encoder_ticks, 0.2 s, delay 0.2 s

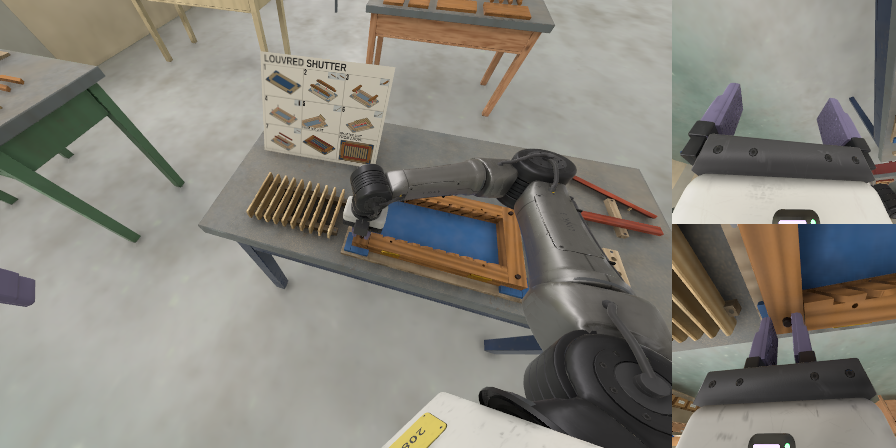R joints 69 57 -79 124 -103 91 115, 417 -250 63, 0 0 -100, -76 -65 0, 21. L joints 118 56 -103 101 107 -97 45, 500 323 290, 0 0 -100, 0 -100 0, 94. Torso joints 307. Base. Head -33 60. Camera 216 -36 588, 42 -27 -87, -55 -84 0
2836,2701,1151,3461,877,3084,3359,21,3385,2687,876,3203,3264,945,2557,94,307,0,0,2048,1672,2730

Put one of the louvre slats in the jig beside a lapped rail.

2867,2646,1171,3307,903,3100,3256,18,3385,2686,876,3202,3264,945,2557,94,307,0,0,2048,1672,2730
